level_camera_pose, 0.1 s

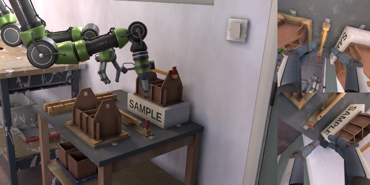R 43 354 1156, 18 90 41, -10 -39 91, 22, tips 0 -20 146, 12 19 147, -12 19 146. L -114 375 1369, 21 94 -28, 73 4 69, 40, tips 0 29 145, 12 -28 147, -12 -28 147. Base. Camera 553, 1 30 95, 100 -3 0
R511589539518590541490461591022t500500500i500500500m500500500 L472594592521594472573504569040t500500500i500500500m500500500 B500500500

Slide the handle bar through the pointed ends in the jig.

R515599537519589541494460591022m500499500 L474604590522593471573504568040
